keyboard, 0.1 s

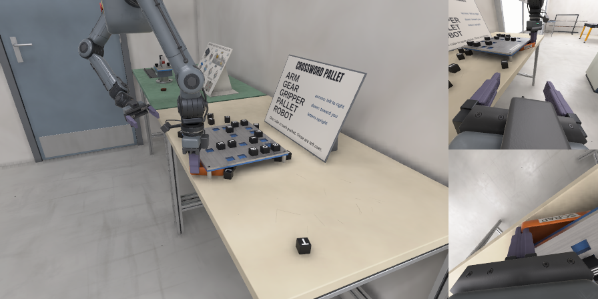R -100 459 788, -1 100 -1, 10 1 100, 2. L -342 430 1162, 65 18 -74, -76 18 -63, 94. Base. Camera 1324, -1 45 89, 100 2 0

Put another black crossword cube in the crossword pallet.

R> a11 w1 x2
